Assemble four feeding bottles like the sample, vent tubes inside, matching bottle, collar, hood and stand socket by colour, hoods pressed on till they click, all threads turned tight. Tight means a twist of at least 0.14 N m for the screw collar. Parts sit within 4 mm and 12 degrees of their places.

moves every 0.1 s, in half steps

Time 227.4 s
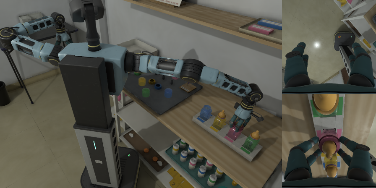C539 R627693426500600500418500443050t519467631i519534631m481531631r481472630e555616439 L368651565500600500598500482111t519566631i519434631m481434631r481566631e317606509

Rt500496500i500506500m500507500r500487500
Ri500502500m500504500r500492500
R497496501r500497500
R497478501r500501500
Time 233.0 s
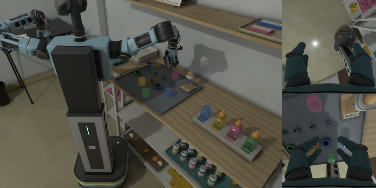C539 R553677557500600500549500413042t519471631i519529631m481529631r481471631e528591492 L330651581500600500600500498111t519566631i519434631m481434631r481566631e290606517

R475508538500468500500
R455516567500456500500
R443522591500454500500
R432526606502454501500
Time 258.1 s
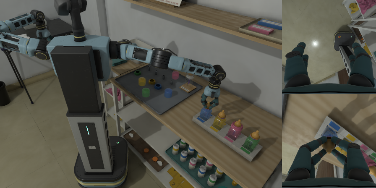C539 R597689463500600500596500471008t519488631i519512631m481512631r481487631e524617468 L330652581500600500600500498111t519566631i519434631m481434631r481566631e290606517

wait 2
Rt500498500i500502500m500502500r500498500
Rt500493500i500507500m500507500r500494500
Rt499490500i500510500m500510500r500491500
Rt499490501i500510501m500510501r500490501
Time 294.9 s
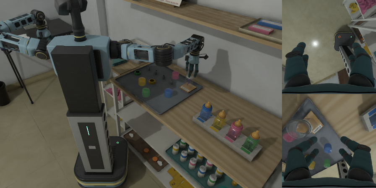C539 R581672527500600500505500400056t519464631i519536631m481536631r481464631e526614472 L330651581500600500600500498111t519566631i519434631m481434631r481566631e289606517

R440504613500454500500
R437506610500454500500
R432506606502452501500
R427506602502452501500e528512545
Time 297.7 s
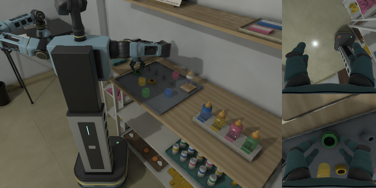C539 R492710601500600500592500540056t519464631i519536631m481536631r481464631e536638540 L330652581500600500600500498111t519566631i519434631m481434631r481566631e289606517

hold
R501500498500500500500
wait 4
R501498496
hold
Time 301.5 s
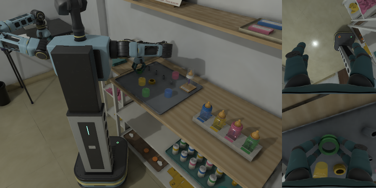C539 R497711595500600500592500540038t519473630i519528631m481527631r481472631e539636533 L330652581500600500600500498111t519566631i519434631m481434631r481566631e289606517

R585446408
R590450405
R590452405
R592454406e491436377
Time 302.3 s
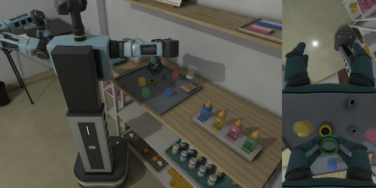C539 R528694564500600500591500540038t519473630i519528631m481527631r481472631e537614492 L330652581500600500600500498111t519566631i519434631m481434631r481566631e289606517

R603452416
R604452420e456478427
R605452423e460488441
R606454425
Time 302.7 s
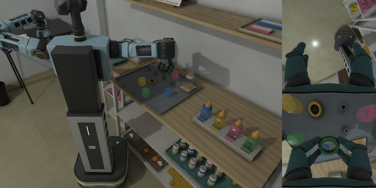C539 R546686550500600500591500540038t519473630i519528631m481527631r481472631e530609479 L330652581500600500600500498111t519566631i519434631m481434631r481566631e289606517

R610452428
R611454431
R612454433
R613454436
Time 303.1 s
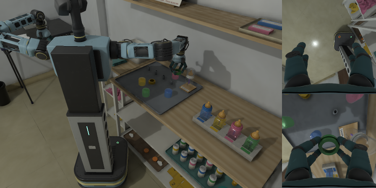C539 R565678538499600500591501540038t519473630i519528631m481527631r481472631e526608474 L330651581500600500600500498111t519566631i519434631m481434631r481566631e289607517

R615454438
R616454441
R618458442
R617470443
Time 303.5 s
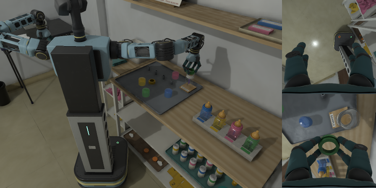C539 R585670527499600501591501540038t519473630i519528631m481527631r481472631e528609477 L330651581500600500600500498111t519566631i519434631m481434631r481566631e289607517

R612486448
R584512460
R554530476
R525528489
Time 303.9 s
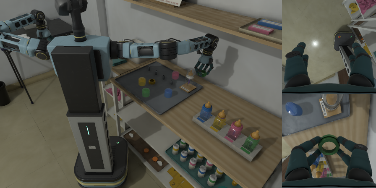C539 R601670520499600501591501540038t519473630i519528631m481527631r481472631e534612484 L330651581500600500600500498111t519566631i519434631m481434631r481566631e289607517

hold
hold
R498500499
hold
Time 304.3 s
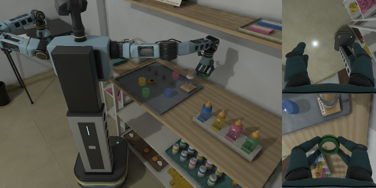C539 R602672519500600500591500540038t519473630i519528631m481527631r481472631e534613485 L330651581500600500600500498111t519566631i519434631m481434631r481566631e289607517

B499499499
B493494492
B481486480
B468477467
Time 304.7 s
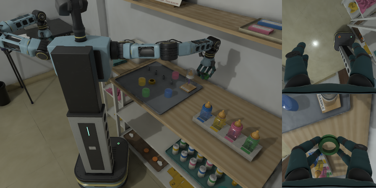C539 R604672513500600499592500538038t519473630i519528631m481527631r481472631e536613479 L334652581500600499600499496111t519566631i519434631m481434631r481566631e292607517

B459471459
B456469456
B460472460
B470479469
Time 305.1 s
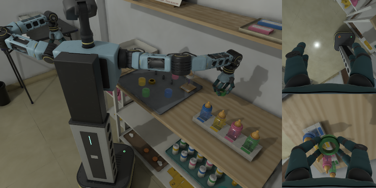C539 R618673469500600500596500527038t519473630i519528631m481527631r481472631e544613446 L358651570499600500599501484111t519566631i519434631m481434631r481566631e307607514

B484488483
B494492491
B493485486
B485472473
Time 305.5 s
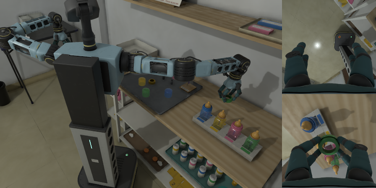C539 R619671457501600499597500522038t519473630i519528631m481527631r481472631e547613435 L364652569501600499598499479111t519566631i519434631m481434631r481566631e313607513

B477460462
B474454457
B474455458
B479463465
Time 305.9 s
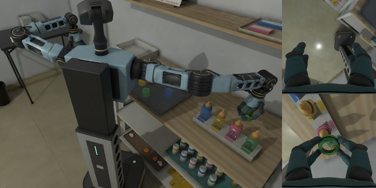C539 R634674419499600500599501511038t519473630i519528631m481527631r481472631e557613408 L394651560499600500595501468111t519566631i519434631m481434631r481566631e334606513

Rt499513497i501478493m501478493r501522494 B487476477
Ri501478493m501478493r501522494
Ri501478493m501478493r501522494
Ri501478493m501478493r501522494
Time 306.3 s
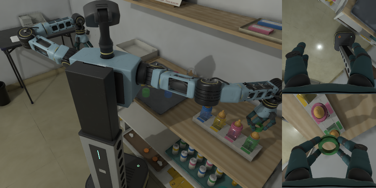C539 R636672407500600500600500507039t519473630i519528631m481527631r481472631e559612398 L401651558500600500593500464111t519566631i519434631m481434631r481566631e341607512

Ri501478493m501478493r501522494
Ri501478493m501478493r501522493
Ri501478493m501478493r501522493
Ri501478493m501478493r501522493
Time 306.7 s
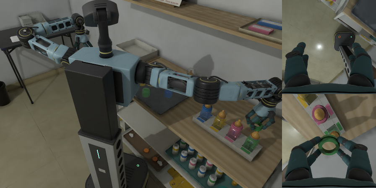C539 R636673408500600500600500507039t519473630i519528631m481527631r481472631e560613399 L401651558500600500593500464111t519566631i519434631m481434631r481566631e341607512

Ri501478493m501478493r501522493
Ri501478493m501478493r501522493
Ri501478493m501478493r501522493
Ri501478493m501478493r501522493
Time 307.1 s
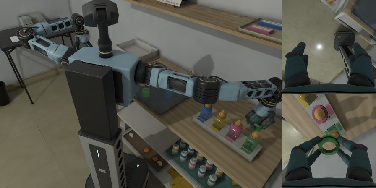C539 R636672408500600500600500507039t519473630i519528631m481527631r481472631e560613399 L401652559500600500593500464111t519566631i519434631m481434631r481566631e341607512

Ri501478493m501478493r501522493
Ri501478493m501478493r501522493
R503500499500488500500i501478493m501478493r501522493
R509502499500474500500i501478493m501478493r501522493
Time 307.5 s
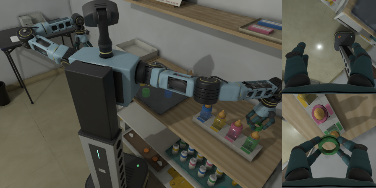C539 R636673408500600500600500508039t519473630i519528631m481527631r481472631e560613399 L401651559500600500593500464111t519566631i519434631m481434631r481566631e341607512

R519506500500460500500i501478493m501478493r501522493
R526508498500456500500i501478493m501478493r501522493
R526508498501454498500i501478493m501478493r501522493
R521506499501454498500i501478493m501478493r501522493
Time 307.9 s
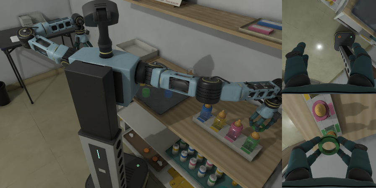C539 R640674407500600500595500532039t519473630i519528631m481527631r481472631e564615402 L401651559500600500593500464111t519566631i519434631m481434631r481566631e341607512

R513502498501464498500i501478493m501478493r501522493
R507500498i501478493m501478493r501522493
Ri501478493m501478493r501522493
R498498499498498499500i501478493m501478493r501522493
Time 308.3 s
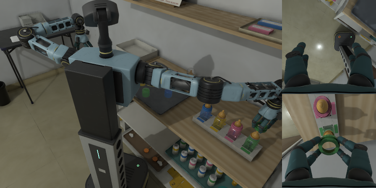C539 R642674407500600501589500547039t519473630i519528631m481527631r481472631e566617404 L401651559500600500593500464111t519566631i519434631m481434631r481566631e341607512

Ri501478493m501478493r501522493
Ri501478493m501478493r501522493
Ri501478493m501478493r501522493
Ri501478493m501478493r501522493
Ri501478493m501478493r501522493
R497498501i501478493m501478493r501522493
Ri501478493m501478493r501522493
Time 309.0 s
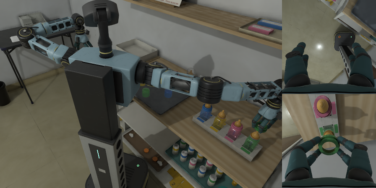C539 R642674407500600500588500547039t519473630i519528631m481527631r481472631e565616404 L401651559500600500593500464111t519566631i519434631m481434631r481566631e341607512

Ri501478493m501478493r501522493
Ri501478493m501478493r501522493
Ri501478493m501478493r501522493
Ri501478493m501478493r501522493
R498502499i501478493m501478493r501522493
R496514501i501478493m501478493r501522493
R496528501502500501500i501478493m501478493r501522493
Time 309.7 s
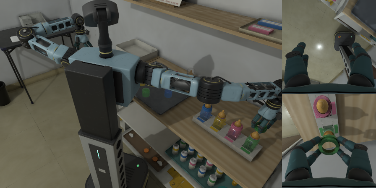C539 R642676407500600500588500547039t519473630i519528631m481527631r481472631e565616403 L401651559500600500593500464111t519566631i519434631m481434631r481566631e341607512

R496546501i501478493m501478493r501522493
R498556499i501478493m501478493r501522493
R498558499i502478493m501478493r502522493
R498548499i502478493m502478493r502522493
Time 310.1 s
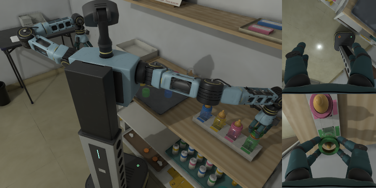C539 R642685407500600501588500547039t519473630i519528631m481527631r481472631e566619404 L401651559500600500593500464111t519566631i519434631m481434631r481566631e341607512

R498532499i502478493m502478493r502522493
R498520499i502478493m502478493r502522493
R498510499i502478493m502478493r502522493
R498506499i502478493m502478493r502522493
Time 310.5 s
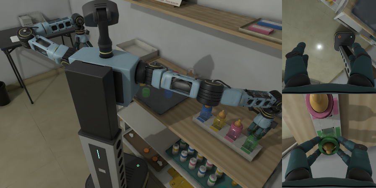C539 R642689408500600500588500547039t519473630i519528631m481527631r481472631e566620404 L401651559500600500593500464111t519566631i519434631m481434631r481566631e341607512

Ri502478493m502478493r502522493
R498502499i502478493m502478493r502522493
R498504499i502478493m502478493r502522493
R498506499i502478493m502478493r502522493
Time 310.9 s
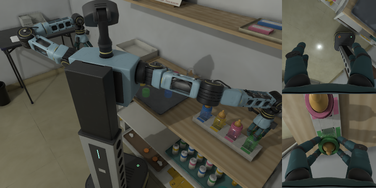C539 R642690407500600500588500547039t519473630i519528631m481527631r481472631e567621404 L401651559500600500593500464111t519566631i519434631m481434631r481566631e341607512

R498508499i502478493m502478493r502522493
R498506499i502478493m502478493r502522493
R498504499i502478493m502478493r502522493
Ri502478493m502478493r502522493
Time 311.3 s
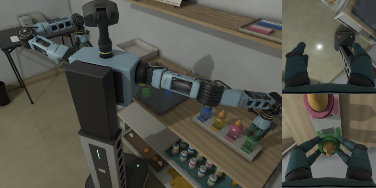C539 R642691407500600500588500547039t519473630i519528631m481527631r481473631e567621404 L401651559500600500593500464111t519566631i519434631m481434631r481566631e341607512

Ri502478493m502478493r502522493
Ri502478493m502478493r502522493
Ri502478493m502478493r502522493
R498500499500508500500i502478493m502478493r502522493
R498500499500530500500i502478493m502478493r502522493
R498500499500560500500i502478493m502478493r502522493
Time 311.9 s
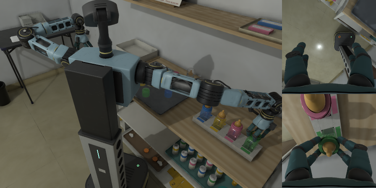C539 R642691407500600500592500538039t519473630i519528631m481527631r481473631e567621404 L401651559500600500593500464111t519566631i519434631m481434631r481566631e341607512

R497500501500592500500i502478493m502478493r502522493
R497500501500612500500i502478493m502478493r502522493
R498500499500624500500i502478493m502478493r502522493
R498500499500628500500i502478493m502478493r502522493
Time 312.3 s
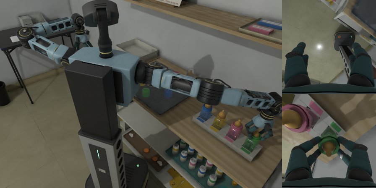C539 R642691407500600500597500474039t519473630i519528631m481527631r481473631e567620405 L401651559500600500593500464111t519566631i519434631m481434631r481566631e341607512

R498500499500630500500i502478493m502478493r502522493
R498500499500630500500i502478493m502478493r502522493
R498500499500630500500i502478493m502478493r502522493
R498500499500630500500i502478493m502478493r502522493
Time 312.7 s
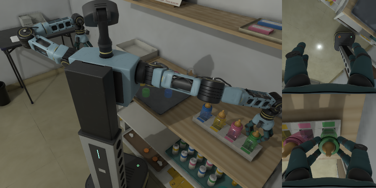C539 R642692407500600500551500414039t519473630i519528631m481527631r481473631e567619405 L401651559500600500593500464111t519566631i519434631m481434631r481566631e341607512

R497500501500630500500i502478493m502478493r502522493
R498500499500630500500i502478493m502478493r502522493
R498500499500628500500i502478493m502478493r502522493
R498500499500628500500i502478493m502478493r502522493
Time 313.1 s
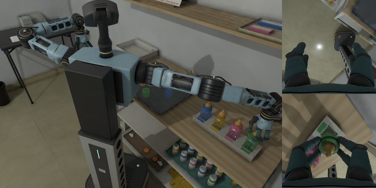C539 R642692407500600500477500403039t519473630i519528631m481527631r481473631e568618406 L401651559500600500593500464111t519566631i519434631m481434631r481566631e341607512

R498498499500630500500i502478493m502478493r502522493
R498498499500624500500i502478493m502478493r502522493
R498498499500610500500i502478493m502478493r502522493
R498500499500586500500i502478493m502478493r502522493
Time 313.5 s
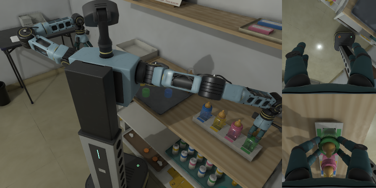C539 R642692407500600500419500441039t519473630i519528631m481527631r481473631e568616407 L401651559500600500593500464111t519566631i519434631m481434631r481566631e341607512

R498498499500552500500i502478493m502478493r502522493
Ri502478493m502478493r502522493
Ri502478493m502478493r502522493
Ri502478493m502478493r502522493
Ri502478493m502478493r502522493
Rt499509498i501485496m501485496r501515496
Rt500502499i500497499m500496499r500503499
Rt500498500i500502500m500502500r500498500
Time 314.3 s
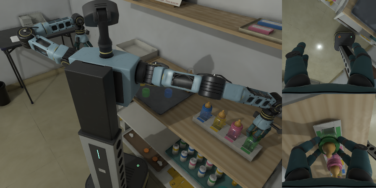C539 R642692407500600501411500455042t519472630i519529631m481529631r481471631e568616407 L401651559500600500593500464111t519566631i519434631m481434631r481566631e341607512

Rt500497500i500503500m500503500r500497500
Rt500494500i500506500m500506500r500494500
Rt500493500i500506500m500507500r500494500
Rt500495501m500505500r500495500
Rt500498501i500502500r500498500
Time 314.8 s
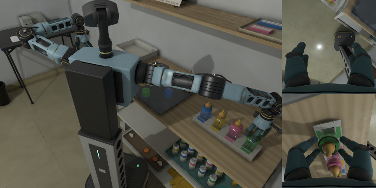C539 R642692407500600501411500455054t519465631i519535631m481535631r481465631e568616407 L401651559500600500593500464111t519566631i519434631m481434631r481566631e341607512

R498500499500492500500
R497500501500470500500
R497498501500440500500
R498498499501406498500
